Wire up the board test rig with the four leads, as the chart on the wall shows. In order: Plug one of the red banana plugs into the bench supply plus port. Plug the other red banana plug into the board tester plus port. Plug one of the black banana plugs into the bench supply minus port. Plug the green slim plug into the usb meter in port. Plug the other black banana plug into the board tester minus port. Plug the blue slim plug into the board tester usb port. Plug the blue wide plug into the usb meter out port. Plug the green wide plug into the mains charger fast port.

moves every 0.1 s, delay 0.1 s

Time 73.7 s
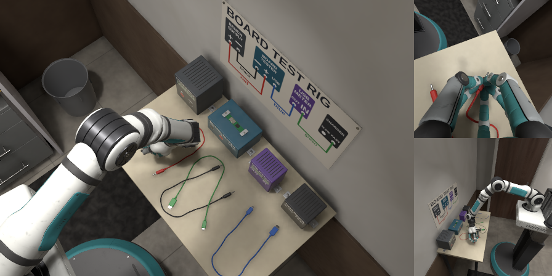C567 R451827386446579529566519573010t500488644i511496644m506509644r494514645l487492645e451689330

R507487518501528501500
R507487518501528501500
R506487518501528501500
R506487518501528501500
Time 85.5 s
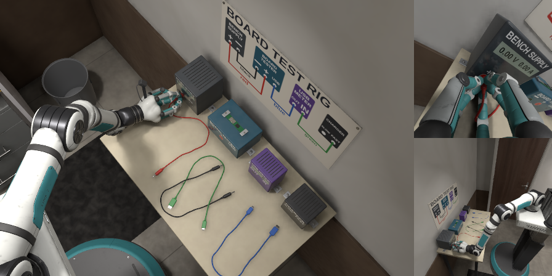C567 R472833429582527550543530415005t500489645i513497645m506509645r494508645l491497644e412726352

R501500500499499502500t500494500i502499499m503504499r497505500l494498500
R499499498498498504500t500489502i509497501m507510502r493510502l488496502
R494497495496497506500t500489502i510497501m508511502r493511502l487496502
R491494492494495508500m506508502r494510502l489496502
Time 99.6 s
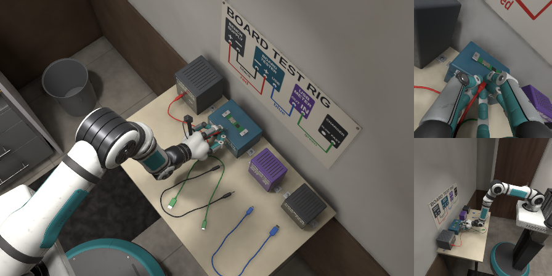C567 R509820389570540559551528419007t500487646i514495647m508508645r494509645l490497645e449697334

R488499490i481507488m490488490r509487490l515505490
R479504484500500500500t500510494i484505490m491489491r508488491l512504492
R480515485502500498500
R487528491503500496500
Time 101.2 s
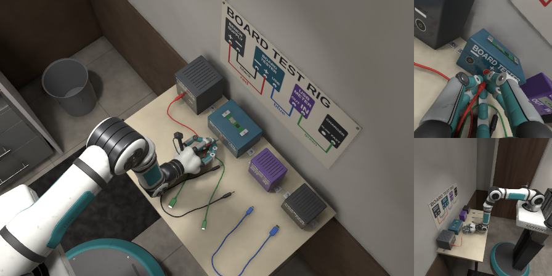C567 R502832384566532567561529426007t500487646i514495647m507508645r494508645l490497645e454712332

R503501503501492499500t500513492i481507487m489487489r510486489l515505490
R503501503t500510494i484506490m491489492r508488492l512504492
R503501504
R503501504
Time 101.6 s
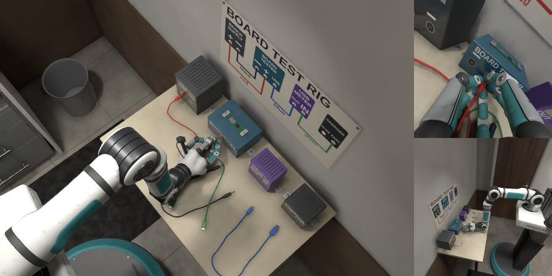C567 R504832385560531574568529433007t500487646i514495647m507509645r495508645l490497645e457713330

R504501504
R505502504t500511494i483506490m491488491r509487491l513504492
R505501505t500513493i481507488m489487489r510486489l515505490
Rt500514491i479507485m488485487r511484487l517506488
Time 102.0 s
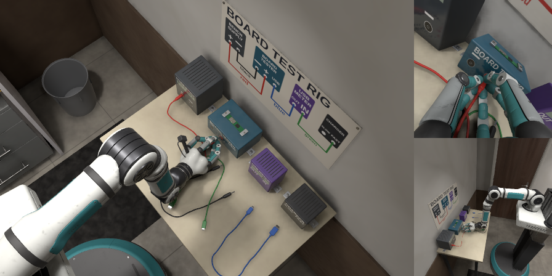C567 R504833386560531574568529433007t500487646i514495647m507508645r494508645l490497645e457713330

Rt500515491i478508485r512483486l518506487
hold
R504501504l518506488
R502501503
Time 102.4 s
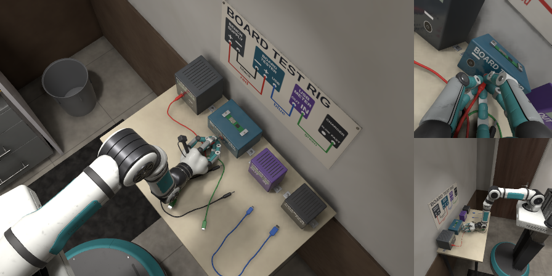C567 R504833386560531574568530433006t500487646i513495646m507508645r494508645l490497644e457713330

R501500502
R501499502
R501498503
R500499504
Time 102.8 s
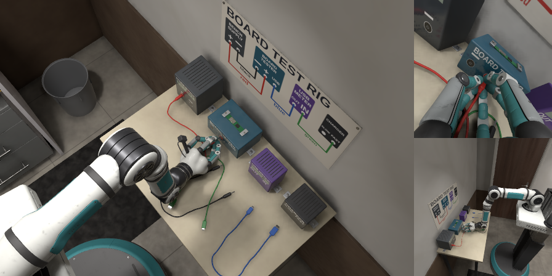C567 R504832386560531574568530433006t500487646i513495646m507508645r494508645l490497644e457713330

R500501504
R501503503
R502504502
R502503501
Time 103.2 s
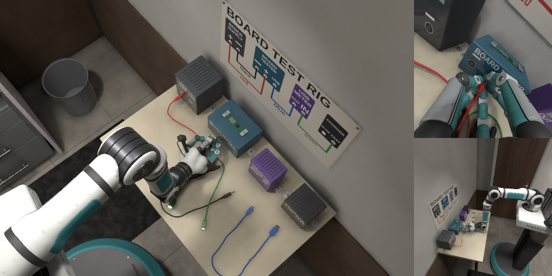C567 R504833386560531574568530433006t500487646i513495646m507508645r494508645l490497644e457713330

R503502500
R504501500
R504499500
R502498501
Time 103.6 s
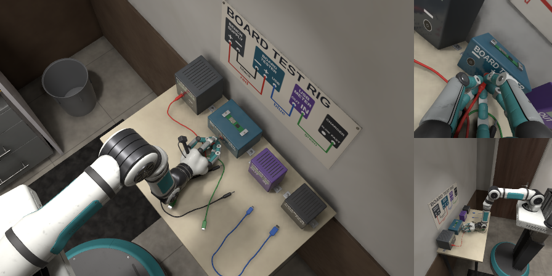C567 R505833385560531574568530433006t500487646i513495646m507508645r495508645l491497644e457713330

R500498501t500510495i484505491m492490492r508489492l512504493
R499498503t500510494i484505490
R498498503t500511494i483506489m491489491r508488491l513504492
R499500503t500513492i481506487m490487489r510486489l515505490
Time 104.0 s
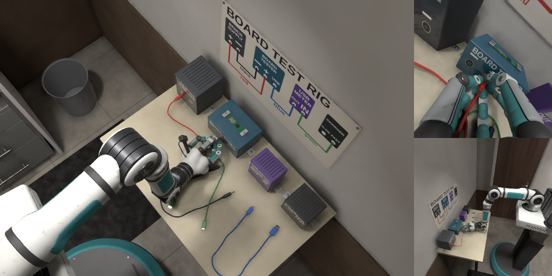C567 R505832386560531574568530432007t500487646i514496647m507509645r494508645l491496644e457712330

R500503503t500514492i479507486m489485488r511485488l516506489
R502503503t500515491i478507485m488484487r511484487l517506488
R503502504
R502502504
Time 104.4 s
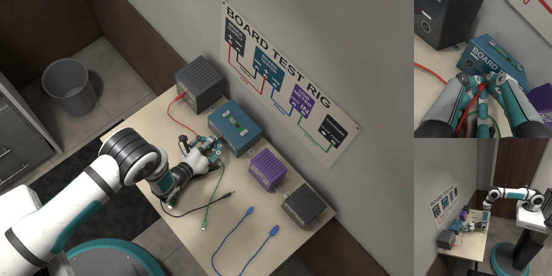C567 R505833386560531574568529432006t500487646i513495646m507508645r495508645l491497644e457713330

hold
hold
R503502505t500522485i470510476m483477478r516477478l526509479
R506503507t500525482i466511471m480474473r519474473l529510474
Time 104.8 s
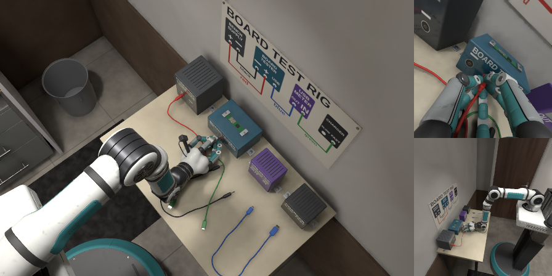C567 R505833386560531574567529432006t500487646i513495646m507508645r495508645l491497644e457713330

R507503509l529510474
R508502510i466511471r519473473
R509502511m480474473l529509475
R510502512
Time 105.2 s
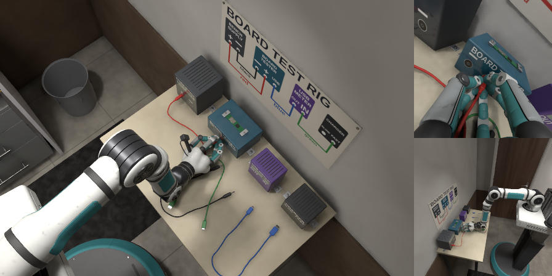C567 R507833387560531574567529432005t500488645i513496646m507508645r495508644l491498644e457714330

R511502513
R511502513
hold
hold
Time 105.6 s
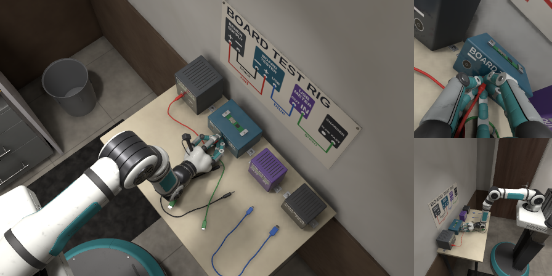C567 R508833388560530574568529432005t500488645i513495645m506508645r495508645l491498644e457715329

R507501510
R504500508
R501500505
R499500503
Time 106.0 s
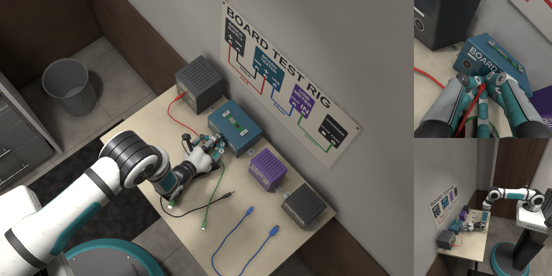C567 R508833388560530574568529432005t500488645i513496646m506508645r495508645l491498644e457715330

R499500503
R499500503
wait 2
R501500504t500521485i470510475m482476476r517475476l527507478
Rt500509493i484505488m491488489r508488489l513503490
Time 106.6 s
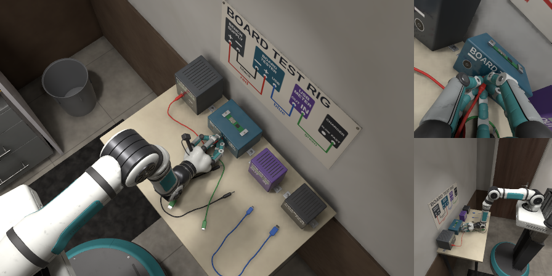C567 R507833387560530574568529432006t500488645i513496646m506509645r495509645l491498644e457714330

R499499503498501501500t500494499i502499498m503504499r496504499l495497500
R497498502497502503500t500489502i509497502m507510502r492509502l488495503
R493496498495504505500t500488502i510497502m508510502r492510502l487494503
R489493494493507506500t500493502i508497502m506508502r494508502l489495502
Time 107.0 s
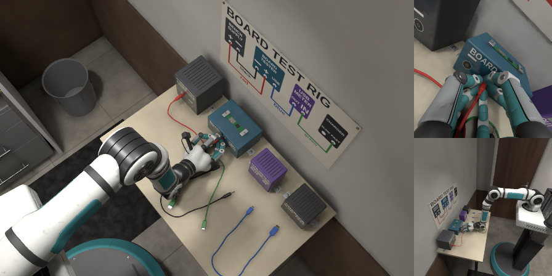C567 R507833388561534571565529430021t500481646i517494646m510515645r490514646l483495645e455710331

R487488492492508507500t500499501i503499501m502503501r498503501l496498501
R486485490492508508500t500501500m500500501l501500500
R485484489493507507500i499500500m499499500r501499500l502501500
R485485490494506506500
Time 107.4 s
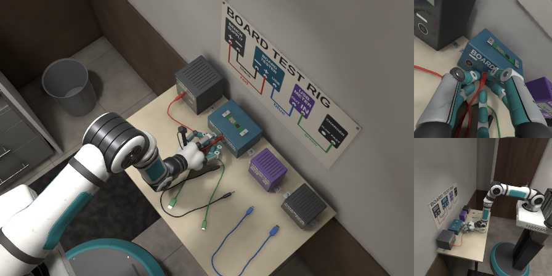C567 R501827383564548560554527420031t500477647i523493647m514519647r486519647l477492647e449695333

R489490493496504504500
R495495497498503502500
R498500500
hold
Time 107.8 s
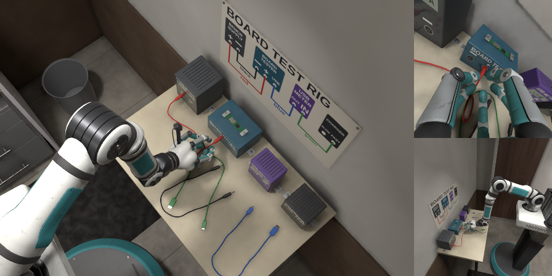C567 R497823380565554554548526416030t500477646i522493647m513519647r487519647l478493647e446689334

hold
hold
R499500492496505505500t500498500i502500500m501501500r499501500l498499500
R497500483493509509500
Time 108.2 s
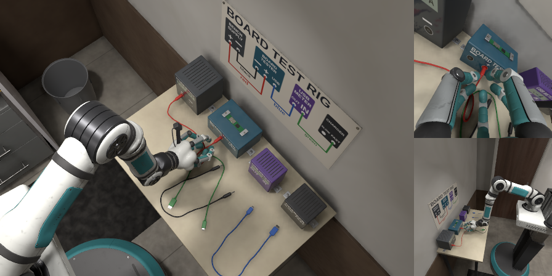C567 R497823379565555552547526415030t500477647i522493647m513519647r487519647l478493647e446689334

R496500479492511510500
R496502479493511511500r499501500
R498505480493511512500
R500509481493511511500
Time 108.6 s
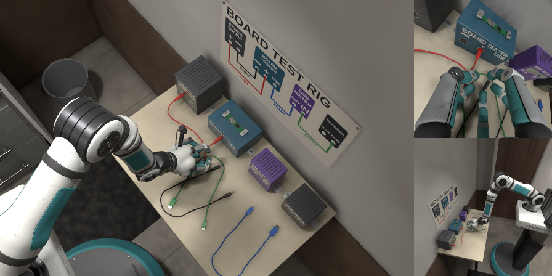C567 R495824369562570536528522407033t500476647i524493647m514520647r486520647l476492647e444682332

R501513486495509509500
R503514491497507507500
R503511495498505505500
R502508497498503503500
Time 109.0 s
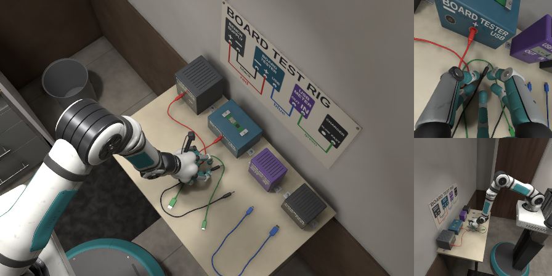C567 R495829363556580523513519403033t500476647i524493647m514520647r485520647l476492647e446681330

R502505499
hold
hold
R500501501
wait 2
R508503504500499500500
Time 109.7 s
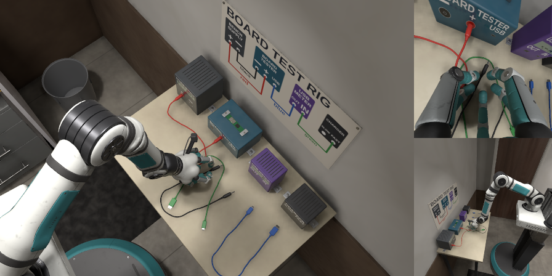C567 R496831362555581522512518402033t500476647i524493647m514520647r485520647l476492647e446682330

R516505508500497500500
R520508510500497501500
R521511510500497500500
R516512507500497500500
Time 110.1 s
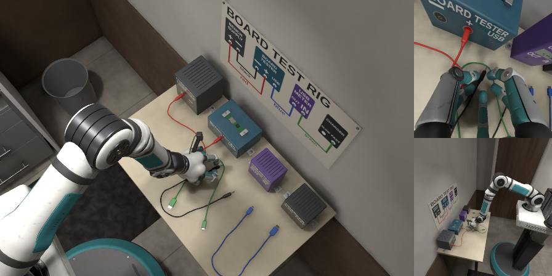C567 R503833365554581524515518403033t500476647i524493647m514520647r485520647l476492647e451686329

R509511505
R504508503500500500500
R501506502t500502500i498500500m499499500r501498500l502501500
R500504502t500505500i494501500m497496500r503496500l505502500
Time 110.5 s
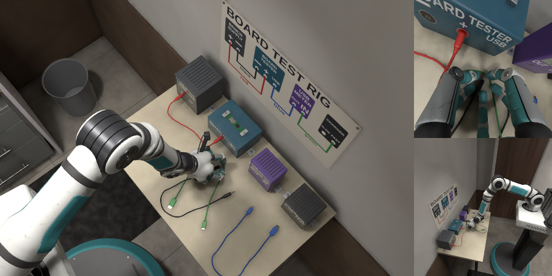C567 R506837366553581525517518403033t500476647i524493647m514520647r486520646l477492646e452690329

R500504501t500508500i491503500m495493500r504493500l507503500
R500504501t500505500i494502500m497496500r502496500l504502500
Rt500505500i494502499m497495500r499500500l499500500
R500503501t500501500i498501499m499498499r500498500l501502500
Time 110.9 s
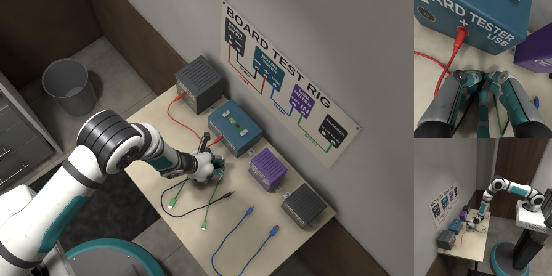C567 R506838366553581525517518403020t500483647i516495647m510514647r491516647l483493646e452690329

Rt500503498i494502497m496495497r502494498l505503498
Rt500505497i492503495m495493495r504491496l509505496
hold
hold
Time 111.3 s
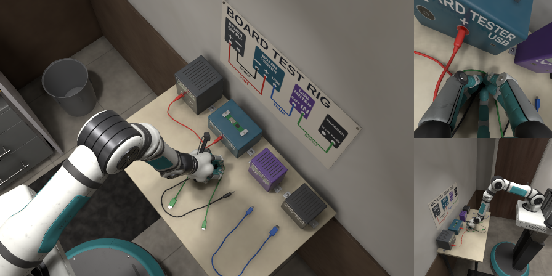C567 R506838366553581525517518403012t500486645i511496644m507510644r493514646l486492646e452691329

Rt500499501i500500501m500500501r499496499l501504499
Rm501500501
hold
R500500501t500502499i498501499m499498499r501494498l504504498
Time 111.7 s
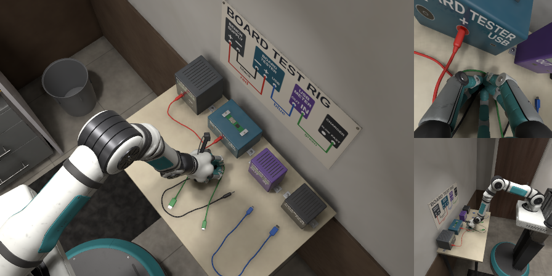C567 R506838366553581525517518403012t500486645i511496645m507510645r493515646l486492646e452691329

R500498501t500503498i495502497m497496497r502492496l506505496
R500495501
R500492501t500499500i500500499m500500499r499496499l502504499
R494483498500499500500i501500500m501500500r499496499l501504499
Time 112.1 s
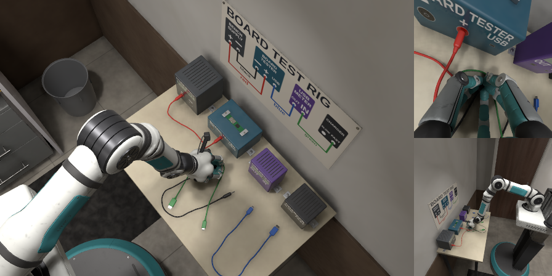C567 R506837366553581525517518403010t500487645i510497644m506509644r494514645l487492645e452689329

R484470492500498500500
R476462487500497500500t500502499i498501499m499498499r500494497l503505498
R474460485500497500500t500503499i495502498m497497498r502492496l506505497
R475460484499498500500
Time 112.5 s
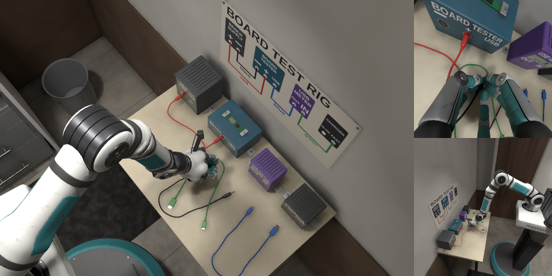C567 R499823362553581527520519404011t500487645i511496644m507509644r494514646l486492646e446672324

R475460485499499500500t500499500i500501500m500500501r499496499l502504499
R475460485t500499500i501500500m501500500l501504499
R476460485
R476460485t500502500i498501499m499498499r501494498l503505498
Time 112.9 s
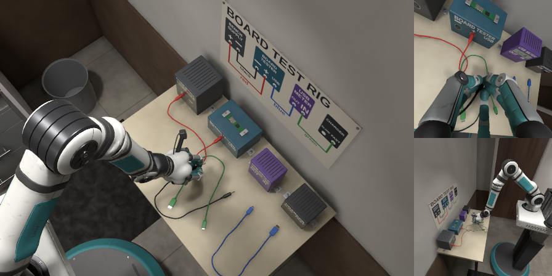C567 R487805354552581527522518404012t500486645i511496645m507510645r493514646l486492646e436655316

R476460486t500503498i495502497m497496497r502492496l506505496
R476463492t500503499m497496498
R476468504t500499500i500501500m501500500r499496498l502504498
R481481521m501501501r499496499l501504499
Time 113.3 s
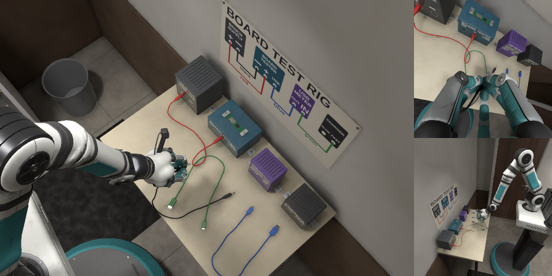C567 R476788349552581527522518404010t500487645i510497644m506509644r494514645l487492645e422641304

R489498539
R495510549t500502500i498501499m499498499r501494498l503505498
R497513552t500503498i496501497m497496497r502492496l506505496
R496512551
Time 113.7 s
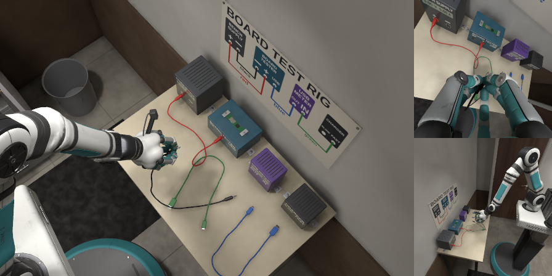C567 R472787365552581527522518404011t500487645i511497645m507510645r494514646l486492646e420645314

R495512551501499500500t500499500i500501500m500499500r499496498l502504499
R497512551501497499500t500499501i501500501m501500501r499496499
R501513550501495498500l501504499
R504513550502493496500t500502500i498501499m499498499r501494498l504505498
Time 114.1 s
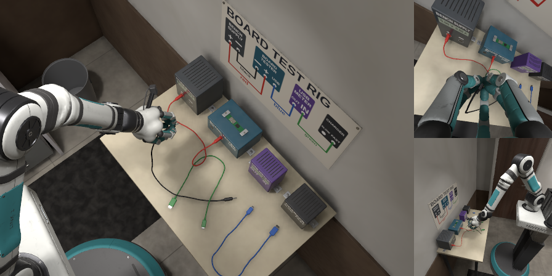C567 R470791385552580528523518404012t500486645i511496645m507510645r493514646l486492646e419652323

R507513550504490495500t500503498i495502497m497496497r502492496l506505496
R510514549504489495500
R514514547504491496500t500499500i500501500m500500499r499496499l502504499
R517512541503493497500m501500500l501504499
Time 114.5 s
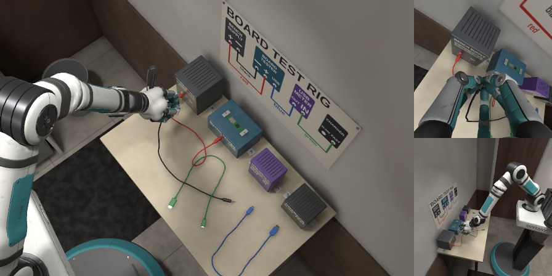C567 R473797406553576538537519409010t500487644i510497644m506509644r494514645l487492645e421664333

R519509530r499496499
R518507520501498500500t500502499i498501498m499498499r500494497l504505497
R515505514t500503499i496502497m497496498r502492496l506505496
R511503509
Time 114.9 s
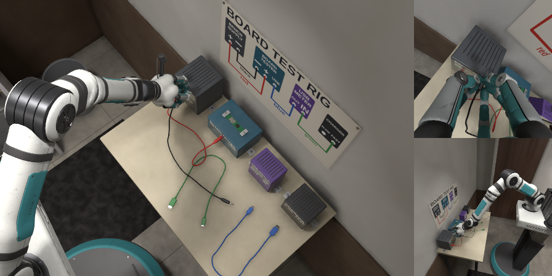C567 R480801419552573543543521412012t500486645i511496644m507510644r494514646l486492646e425673338

R505502505t500499500i500500501m500500501r499496499l502504499
Rm501500500l501504499
hold
Rt500502500i498501499m499498499r500494498l504504498
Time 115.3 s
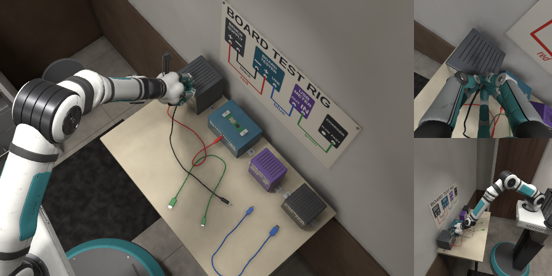C567 R483802421552573544543521412012t500486645i511496645m507510645r493514646l486492646e426675338

Rt500503499i495502497m497496498r502492497l506505497
R500503501500500499500t500503499r502492496
R500507501t500501500i499501499m499499499r500495498l503504498
R499510501502500497500t500499501i501500500m500501500r499496499l501504499
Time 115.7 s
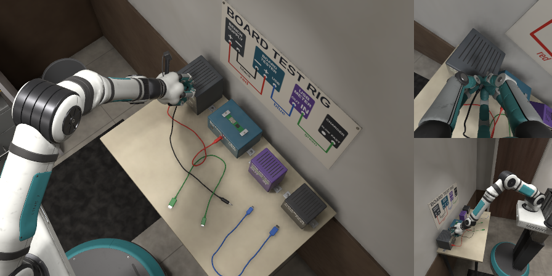C567 R483802421553573544543521412010t500487645i510496644m506509644r494514646l487492646e426676339

R499509501505500494500t500499500
R499507501507500492500
R499507500508500490500t500499500i501500500m501501500r498497499l500503499
R499509500509500489500t500496501i506498501m503504501r496500500l496502500
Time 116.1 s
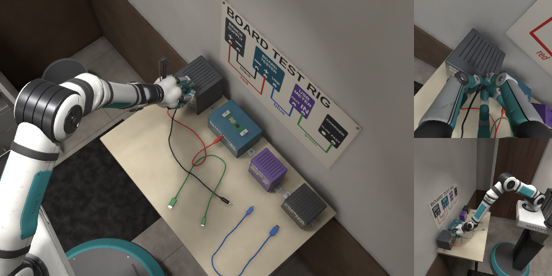C567 R483804421559564549545524414012t500486645i511496645m507510645r494514646l487492645e425680341

R499510501509500489500t500495501i507498502m504505502r495501501l495502501
R499510501509500489500t500496501r495501501l495502502
R499508501508500490500i504499502r495500501l496502502
R499506501506500493500i503499501l499501500
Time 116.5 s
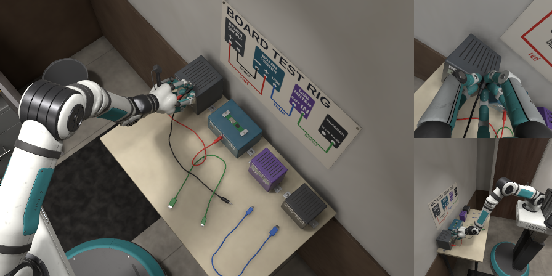C567 R482807421568548556549527417020t500481646i517494646m511514646r490515646l483494646e424686344

Rr499500500
R500503500500500499500i500501500m499502501r501500500l501500500
Ri499501500m499502500r501500500
R501503501
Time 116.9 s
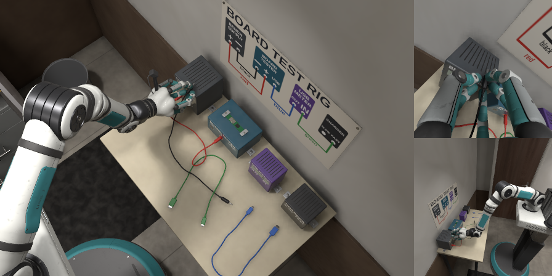C567 R482807421570540558551529419022t500481646i520494647m512515647r489515647l482495647e424690346

Ri498500500
Rt500501500i498500499m497499500r501498500l503500500
Rt500504500m496497500r503496500l506501500
Ri499500499m496496500r503496500l506502500
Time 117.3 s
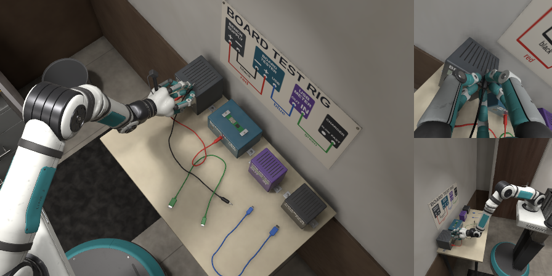C567 R482807421570540559551528419021t500481646i519494647m512515647r489515647l483494647e424690346

Rt500505500m495496500r503496500
Rt500502499i498501499m497498498r502498498l503501498
Rt500509496i489504495m492491494r507490494l511504494
Rt500515492i480507489m487485488r512484488l519506488
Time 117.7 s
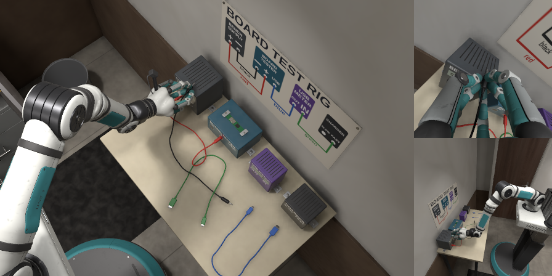C567 R482807421570540559551529419014t500483647i518494646m510511647r492511646l488496646e424690346

Rt500517490i478508486m485482485r513482486l522507485
hold
Rl520508486
hold
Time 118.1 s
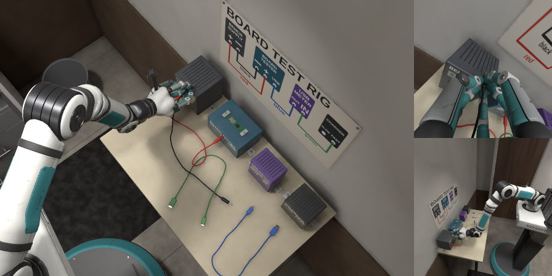C567 R482807421570540559551529419006t500488645i515495646m508509645r495507644l491496645e424690346

hold
hold
R501504500
R501503499
R498500498
